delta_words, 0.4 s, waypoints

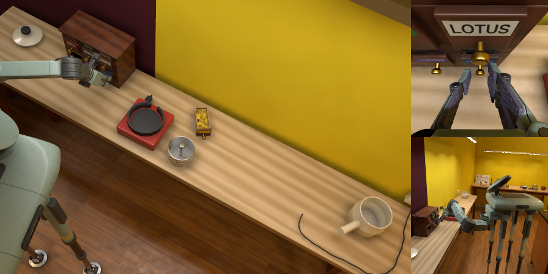R -266 1301 1010, 27 82 50, 88 0 -47, 30. Base. Camera 1377, 10 86 50, 99 -12 0

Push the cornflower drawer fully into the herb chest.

R right 2 away 4 tipaway 0 B500500500
